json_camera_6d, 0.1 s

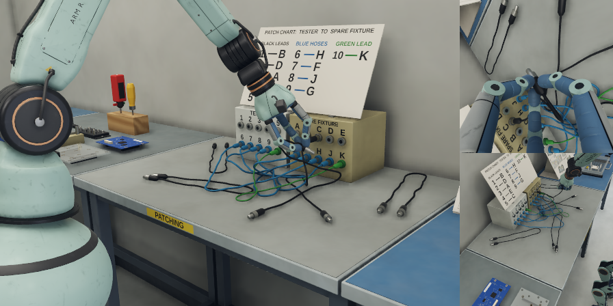R 160 -21 1119, 56 80 22, -77 40 50, 9, tips 0 -12 146, 11 4 143, -13 4 144. Base. Camera 415, -4 -96 -26
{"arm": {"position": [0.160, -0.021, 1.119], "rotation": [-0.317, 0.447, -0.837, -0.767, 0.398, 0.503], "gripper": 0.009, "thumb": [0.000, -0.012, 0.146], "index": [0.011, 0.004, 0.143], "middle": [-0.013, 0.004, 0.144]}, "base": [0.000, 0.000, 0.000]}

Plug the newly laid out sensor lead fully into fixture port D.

{"arm": {"position": [0.165, -0.026, 1.133], "rotation": [-0.100, 0.473, -0.875, -0.810, 0.472, 0.347], "gripper": 0.000, "thumb": [0.000, -0.008, 0.144], "index": [-0.005, 0.000, 0.134], "middle": [0.004, 0.000, 0.134]}, "base": [0.000, 0.000, 0.000]}
